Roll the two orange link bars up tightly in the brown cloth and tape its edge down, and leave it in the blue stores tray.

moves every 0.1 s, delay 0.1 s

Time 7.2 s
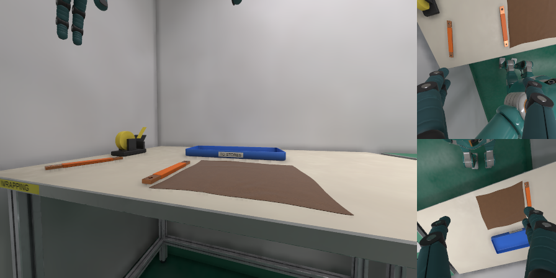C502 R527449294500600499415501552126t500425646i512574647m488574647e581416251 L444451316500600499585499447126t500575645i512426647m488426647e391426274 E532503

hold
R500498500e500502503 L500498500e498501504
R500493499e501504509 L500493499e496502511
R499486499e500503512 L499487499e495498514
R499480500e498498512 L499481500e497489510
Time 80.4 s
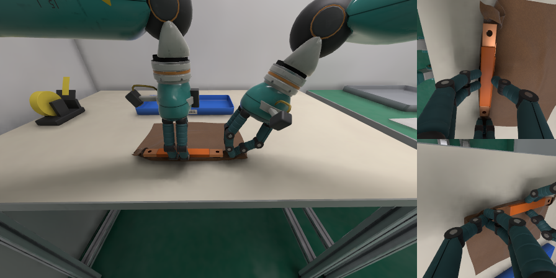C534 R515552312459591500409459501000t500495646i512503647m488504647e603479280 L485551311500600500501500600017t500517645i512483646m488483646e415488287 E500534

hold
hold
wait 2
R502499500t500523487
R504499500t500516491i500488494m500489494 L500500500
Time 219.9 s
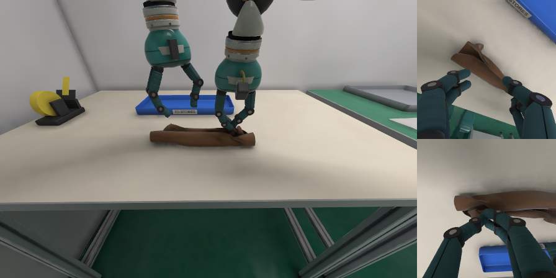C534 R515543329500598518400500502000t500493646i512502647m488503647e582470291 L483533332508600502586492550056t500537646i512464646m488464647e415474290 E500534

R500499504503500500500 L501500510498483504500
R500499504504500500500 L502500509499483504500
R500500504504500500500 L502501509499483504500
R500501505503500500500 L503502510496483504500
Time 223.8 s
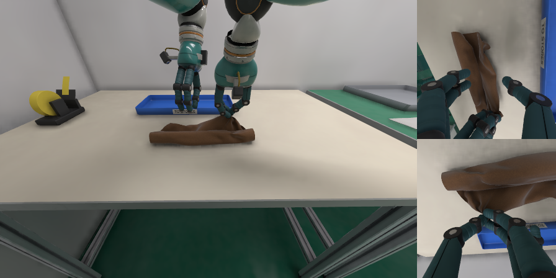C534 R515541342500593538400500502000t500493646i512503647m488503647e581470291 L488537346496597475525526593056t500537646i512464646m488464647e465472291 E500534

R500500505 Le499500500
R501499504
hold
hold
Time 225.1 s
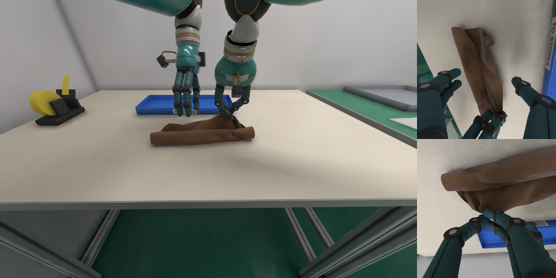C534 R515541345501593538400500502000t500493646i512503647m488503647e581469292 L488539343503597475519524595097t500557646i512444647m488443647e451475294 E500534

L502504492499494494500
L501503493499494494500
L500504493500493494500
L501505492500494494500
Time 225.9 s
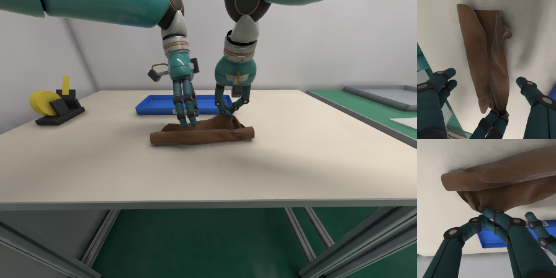C534 R515541345501593538400500502000t500493646i512503647m488503647e581469292 L490542337521595475507524597108t500563646i512438647m488438647e432481293 E500534

L500508498
L500508498
L500508498
L500508498
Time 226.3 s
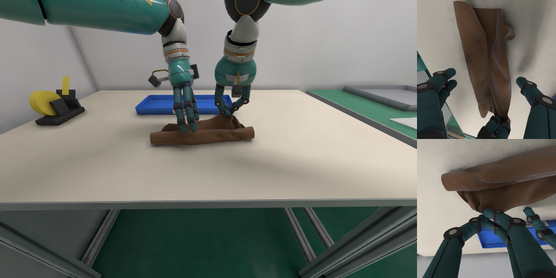C534 R515541345501593538400500502000t500493646i512503647m488503647e580469292 L490545336521595475507524597108t500563646i512438647m488438647e432483292 E500534

L500508497
L500506496
L499504494
L499502492
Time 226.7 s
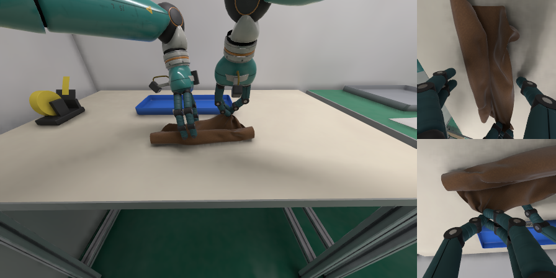C534 R515541345501593538400500502000t500493646i512503647m488503647e580469292 L490548335521595475507524597108t500563646i512438647m488438647e431485292 E500534

L500501491
L500499491e491497499
L500497492
L500493494
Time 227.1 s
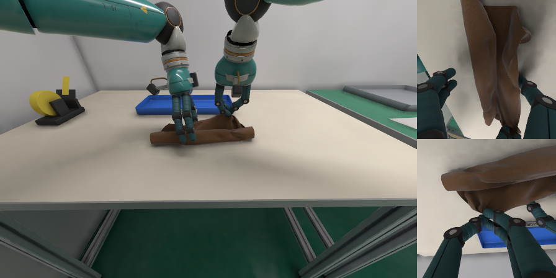C534 R515541345501593538400500502000t500493646i512503647m488503647e580468292 L489548331521595475507524597108t500563646i512438647m488438647e426484291 E500534

L500492495500500500500
L500491496
L500491496
L500491495
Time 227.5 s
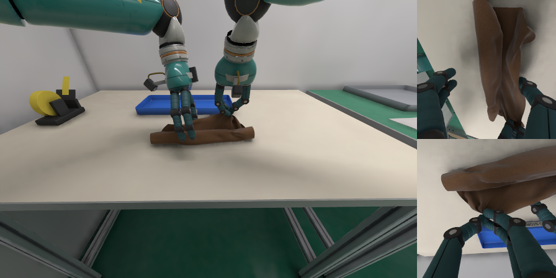C534 R515541345501593538400500502000t500493646i512503647m488503647e580469292 L489545329521595475507524597108t500563646i512438647m488438647e424483291 E500534

L500492495
L500495496
hold
hold
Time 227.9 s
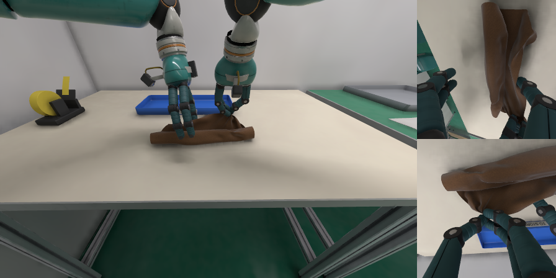C534 R515541345501593538400500502000t500493646i512503647m488503647e580469292 L489542327521595475507524597108t500563646i512438647m488438647e422482291 E500534

hold
L504503501500500497500
L507506501500500494500
L508508501500500493500
L507507501500500494500
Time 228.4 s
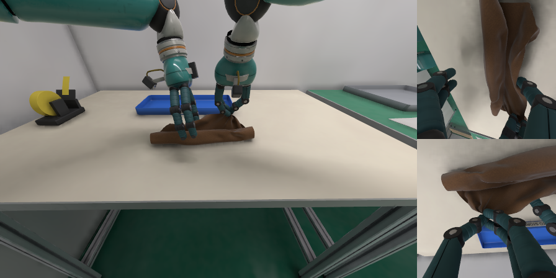C534 R515541345501593538400500502000t500493646i512503647m488503647e580469292 L491543327525594475508524597108t500563646i512438647m488438647e422484291 E500534

L506506500500501495500
L505504497500500496500
L503502494
L500501492500500499500
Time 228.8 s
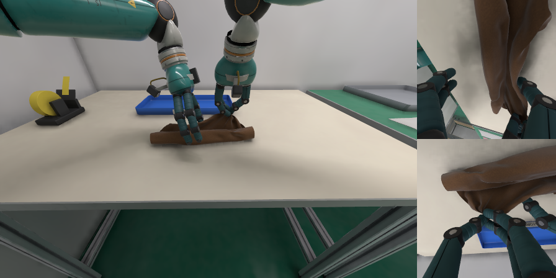C534 R515541345501593538400500502000t500493646i512503647m488503647e580469292 L494546327532591475510523597108t500563646i512438647m488438647e422487290 E500534

L498500493
L496498495
L494496497
L494496498
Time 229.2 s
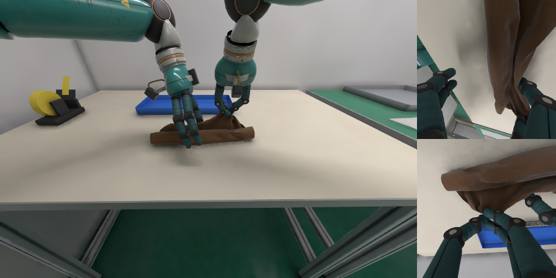C534 R515541345501593538400500502000t500493646i512503647m488503647e580469292 L493546324533591475510523597108t500563646i512438647m488438647e419487289 E500534

L496497499
hold
hold
hold
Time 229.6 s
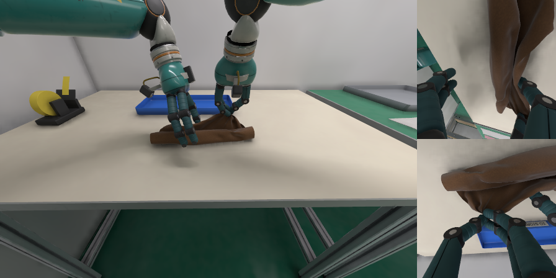C534 R515541345501593538400500502000t500493646i512503647m488503647e580469292 L491544324533591475510523597108t500563646i512438647m488438647e417487288 E500534

hold
R500500496 L500501498
R500501492 L500501496
R500502490500500499500 L499501496
R500502490 L499500496
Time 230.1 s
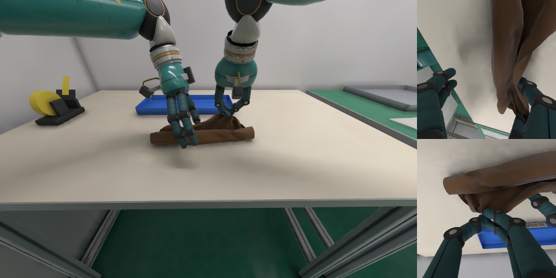C534 R515541342501593538400500502000t500493646i512503647m488503647e581469291 L491545322533591475510523597108t500563646i512438647m488438647e417487288 E500534

R500501491 L500499496
R500501492 L500497495501500500500
R500501493 L500496495
R499500493 L500496496
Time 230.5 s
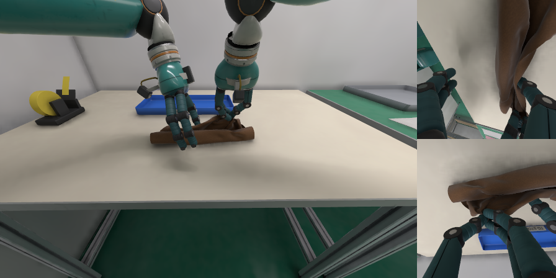C534 R515542339501593538400501502000t500493646i512503647m488503647e582469291 L491544320533591476510522597108t500563646i512438647m488438647e415487288 E500534

R500500494 L500498496503499500500
R500501494 L501499495506498500500
R500501494 L501501493508497500500
R500501494 L502502493509497500500
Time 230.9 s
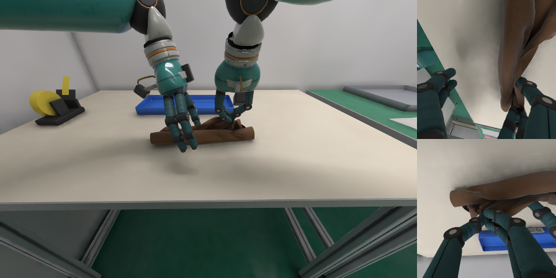C534 R515542336501593538400501502000t500493646i512503647m488503647e583469291 L491543319533593482508516598108t500563646i512438647m488438647e412486287 E500534

R500501495 L502502494508497500500
R500502495 L501501495506498500500
R500502495 L500501494
R500501495 L500500495
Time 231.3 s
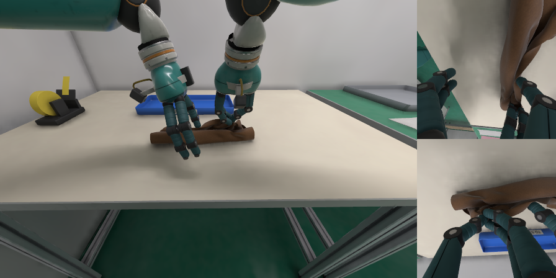C534 R515542334501593538400501502000t500493646i512503647m488503647e583469291 L492544316534594493505506600108t500563646i512438647m488438647e407486285 E500534

R500501496 L500500497
hold
hold
hold
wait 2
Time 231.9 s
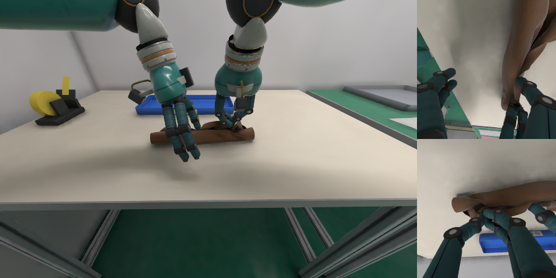C534 R515543332501593538400501502000t500493646i512503647m488503647e584469291 L492544315534594492504506600108t500563646i512438647m488438647e407486284 E500534

L500501500
L500503500
L500504500
L500503500
L500503501
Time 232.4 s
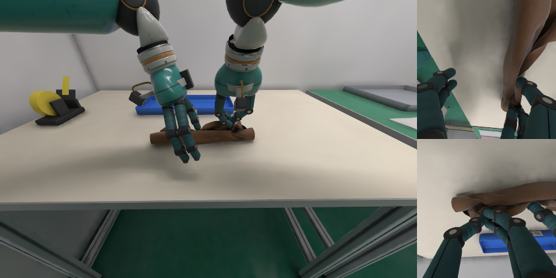C534 R515543332501593538400501502000t500493646i512503647m488503647e584469291 L492545315534594492505507600108t500563646i512438647m488438647e407487284 E500534

L500503501
L500503501
L500503500
L500503500
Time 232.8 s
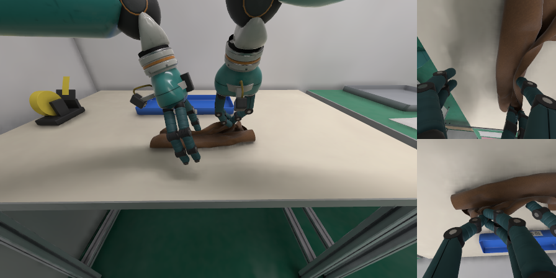C534 R515543332501593538400501502000t500493646i512503647m488503647e584469291 L492546315534594492505507600108t500563646i512438647m488438647e407487284 E500534

L500503500
L499503501
hold
L500501500
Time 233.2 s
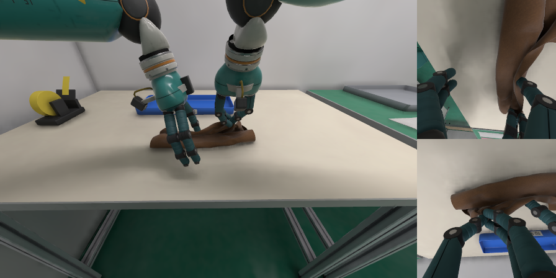C534 R515543332501593538400501502000t500493646i512503647m488503647e584469291 L492548315534594492505507600108t500563646i512438647m488438647e407488284 E500534

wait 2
R500501498 L500500498500499499500
R500503496499500501500 L500501496501499499500
R501504494 L500501496
R500504494 L500501495501500500500
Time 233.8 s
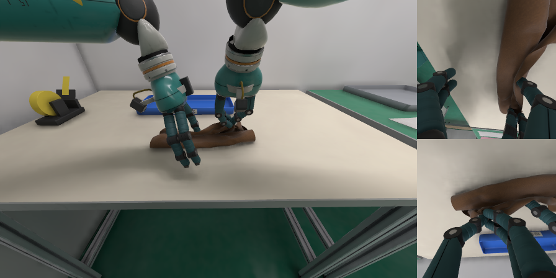C534 R515543332501593537400500502000t500493646i512503647m488503647e584470290 L492548314535594493504506600108t500563646i512438647m488438647e406489283 E500534

R500504494 L500501495
R500505495 L500501495
R500505495 L500500495
R500504495 L500500496
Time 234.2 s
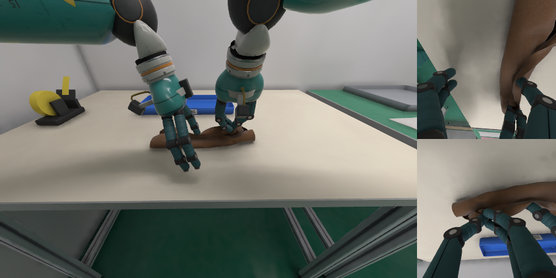C534 R515545329500593537400500502000t500493646i512503647m488503647e585471290 L492548312535594494504505600108t500563646i512438647m488438647e405489283 E500534

R500503496 L500500498
R500501499 L500500499
hold
hold
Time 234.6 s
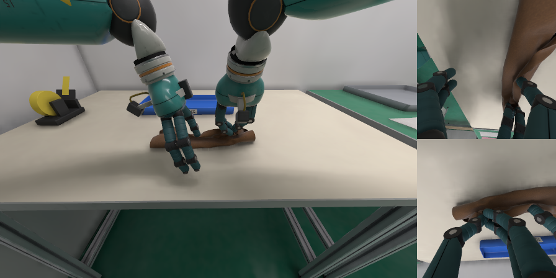C534 R515546328500593537400500502000t500493646i512503647m488503647e585472290 L492548311535594494504505600108t500563646i512438647m488438647e405489283 E500534

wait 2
L500501500
L500503500
L500504500
L500503500
L500503501
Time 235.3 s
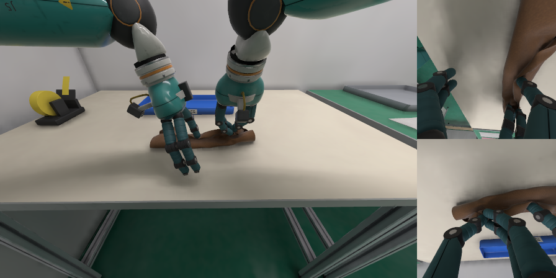C534 R515546328500593537400500502000t500493646i512503647m488503647e585472290 L492549311534594494504505600108t500563646i512438647m488438647e405489282 E500534

L500503501
L500504500
L500500500t500500499
hold
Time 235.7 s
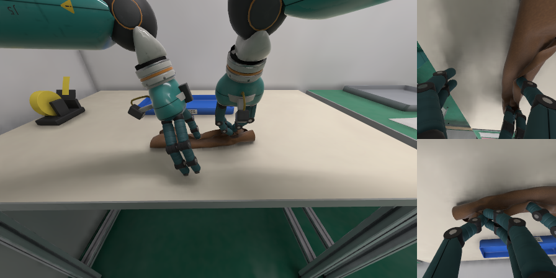C534 R515546328500593537400500502000t500493646i512503647m488503647e585472290 L492550312535594495504504600108t500563646i512438647m488438647e405490282 E500534

hold
hold
hold
Lt500499500
Rt500520488i500486492m500484491 L500500499
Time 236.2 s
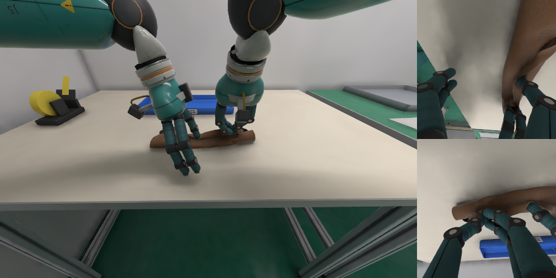C534 R515546328500593537400500502000t500493646i512503647m488503647e585472290 L492550311535594494504505600108t500563645i512438647m488438647e405490282 E500534

Rt500504495i500502497m500501497
Rt500482499i500521500m500520499 Lt500500501
Rt500475500i500526500m500522500
Rt500472501i500527501m500527501
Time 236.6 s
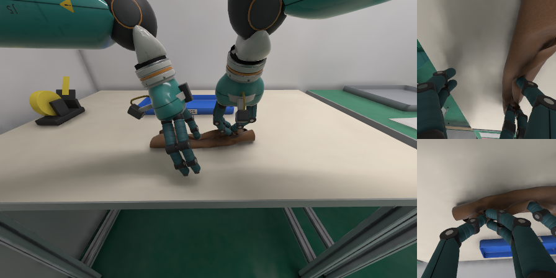C534 R515546328500593537400500502008t500487645i512512646m488512646e585472290 L492550311535594494504505600108t500563645i512438647m488438647e405490282 E500534

Rt500484500
Rt500494500i500508500m500510500
Rm500503500
hold
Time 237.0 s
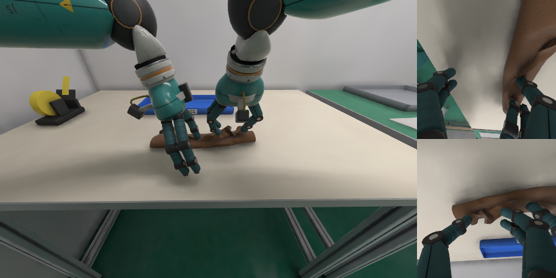C534 R515546328500593537400500502050t500466646i512533646m488533647e585472290 L492550311535594494504505600108t500563646i512438647m488438647e405490282 E500534

R500499499
L500501500
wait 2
R500499499
R501498499
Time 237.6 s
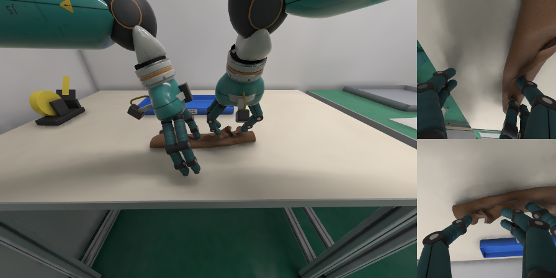C534 R515546328500593537400500502050t500466646i512533646m488533647e585472290 L492550311535594494504505600108t500563646i512438647m488438647e405490282 E500534

R503497499
R504497499 Lt500500499
R505495499
R506491501
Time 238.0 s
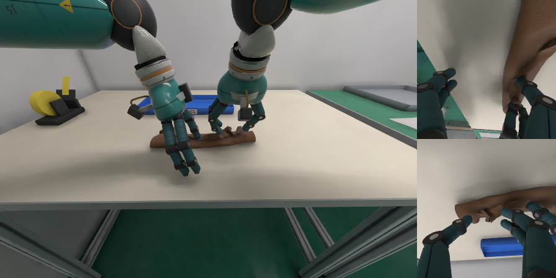C534 R516545327500593537400500502050t500466646i512533646m488533647e587471290 L492550311535594494504505600108t500563645i512438647m488438647e405490282 E500534

R507485503499499500500
R506484504497495499500
R504489505494490498500
R503495504492486497500 Lt500499501
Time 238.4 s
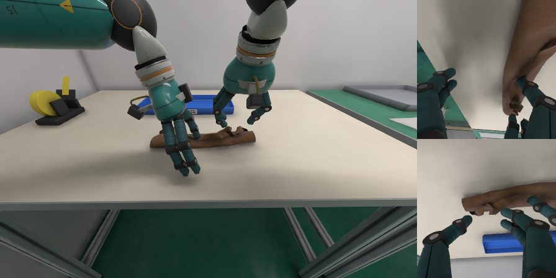C534 R519540328500594535400500498050t500466646i512533646m488533647e589467289 L492550311535594494504505600108t500563645i512438647m488438647e405490282 E500534

R503496504491484497500
R503496504490484497500
R503496504490485497500
R503497504490484497500
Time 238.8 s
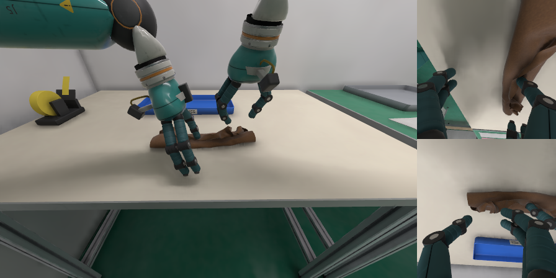C534 R520538329497597522403503476050t500466646i512533646m488533647e589465289 L492550311535594494504505600108t500563645i512438647m488438647e405490282 E500534

R502497504491484497500
R502497504491484497500
R503497504490484497500 L500501500
R503497503492487498500
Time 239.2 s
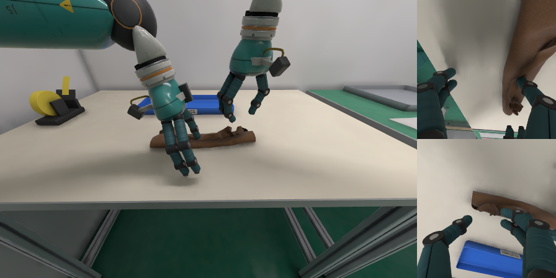C534 R521536331498600507411502454050t500466646i512533646m488533647e586464290 L492550311535594494504505600108t500563646i512438647m488438647e405490282 E500534

R501498502
hold
R500500500500500499500
hold
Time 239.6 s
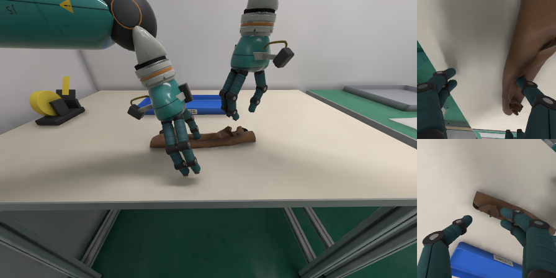C534 R522536331499600500417499444050t500466646i512533646m488533647e584465291 L492550311535594494504505600108t500563646i512438647m488438647e405490282 E500534

hold
R496502504500492500500t500495500i500505500m500505500e494498502
R492503508500484500500
R490503509500481500500
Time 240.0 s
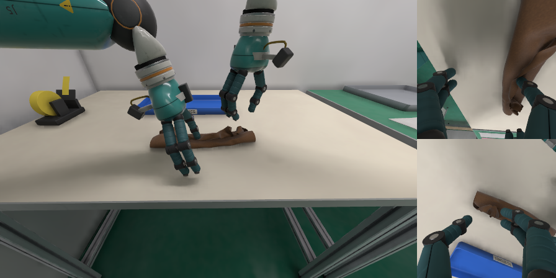C534 R521536332500600500420500441051t500465646i512533646m488534647e582464291 L492550311535594495504505600108t500563646i512438647m488438647e405490282 E500534

R491502509500482500500
R491503509501482500500
R490503509501481500500i500501500
R490503509500481500500
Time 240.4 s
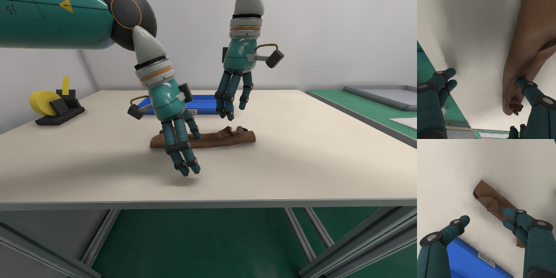C534 R517537336500600500439500421059t500461646i512537646m488538647e577466293 L492550311535594495504504600108t500563646i512438647m488438647e405490282 E500534

R490502509500481499500
R491502509501482499500
R490502509501482500500
R490503509501481500500
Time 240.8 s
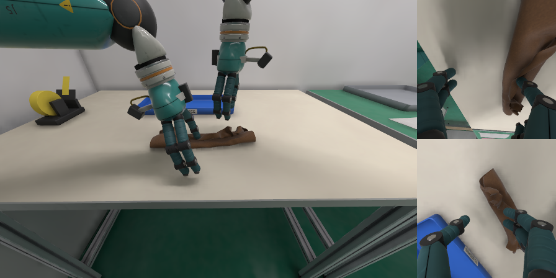C534 R513538339500600500463500407059t500461646i512538646m488538647e570467294 L492550311535594495504504600108t500563646i512438647m488438647e405490282 E500534

R490503509500481500500
R491503508500482500500e485500501
R491504507501482500500
R491506506501485500500
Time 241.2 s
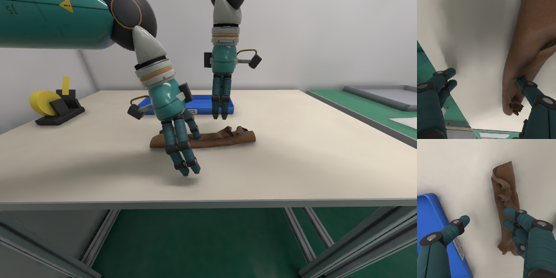C534 R508540344500600500494500400059t500461646i512538646m488538647e562468295 L492550311535594495504505600108t500563646i512438647m488438647e405490282 E500534

R491509503500490500500
R491512501500495500500
R492514499
R493515496
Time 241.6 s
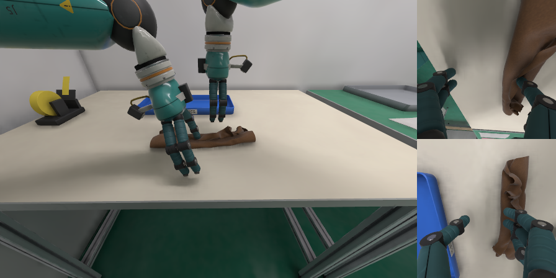C534 R505543345500600500507500400059t500461646i512538646m488538647e559471294 L492550311535594495504505600108t500563646i512438647m488438647e405490282 E500534

R495514495
R497511492
R498507491
R500504492
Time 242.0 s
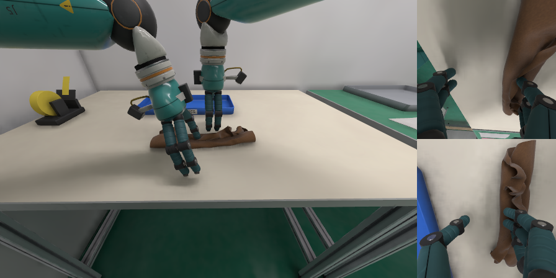C534 R503549342500600500507500400059t500461646i512538646m488538647e557474294 L492550311535594495504504600108t500563646i512438647m488438647e405490282 E500534

R501502492
R501501492
R501501492
R500501492
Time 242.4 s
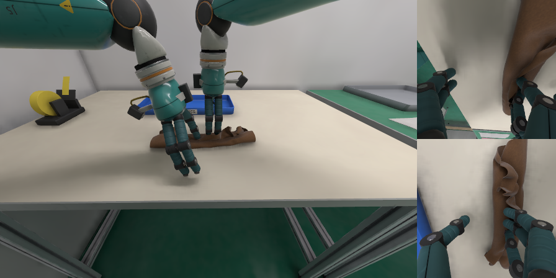C534 R503550339500600500507500400059t500461646i512538646m488538647e560474294 L492550311535594495504505600108t500563646i512438647m488438647e405490282 E500534

R501500493
R501500495
hold
hold
